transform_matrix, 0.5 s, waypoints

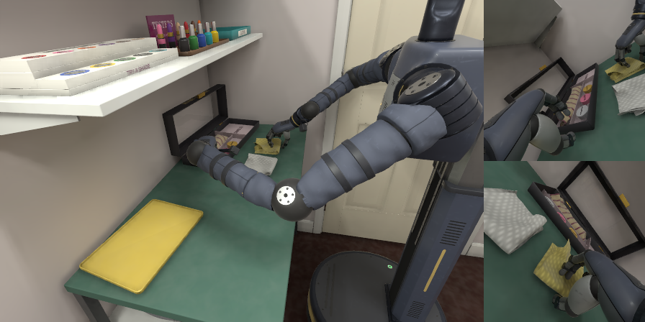R 490 -253 479, 18 -15 -97, 98 15 15, 36, tips 15 22 124, 24 72 125, 6 73 125, -10 40 66, -21 39 59. L 662 56 561, 19 -46 -87, -33 80 -50, 30, tips 15 -24 124, 23 -69 126, 6 -69 125, -10 -40 66, -21 -39 60. Base. Camera 242 798 1021, 33 -80 -50, -94 -35 -6
right matrix: -0.124 0.977 0.176 0.490 0.976 0.151 -0.154 -0.253 -0.177 0.153 -0.972 0.479; gripper: 0.036; thumb: 0.015 0.022 0.124; index: 0.024 0.072 0.125; middle: 0.006 0.073 0.125; ring: -0.010 0.040 0.066; little: -0.021 0.039 0.059
left matrix: -0.923 -0.334 0.193 0.662 -0.386 0.799 -0.461 0.056 -0.001 -0.500 -0.866 0.561; gripper: 0.030; thumb: 0.015 -0.024 0.124; index: 0.023 -0.069 0.126; middle: 0.006 -0.069 0.125; ring: -0.010 -0.040 0.066; little: -0.021 -0.039 0.060
base: 0.000 0.000 0.000

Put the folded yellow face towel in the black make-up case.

right matrix: -0.122 0.978 0.167 0.493 0.980 0.146 -0.135 -0.254 -0.157 0.147 -0.977 0.479; gripper: 0.025; thumb: 0.015 0.027 0.124; index: 0.024 0.066 0.125; middle: 0.006 0.066 0.125; ring: -0.010 0.040 0.067; little: -0.020 0.039 0.059
left matrix: -0.923 -0.334 0.193 0.662 -0.386 0.799 -0.461 0.056 -0.001 -0.500 -0.866 0.560; index: 0.024 -0.069 0.125; little: -0.021 -0.039 0.059
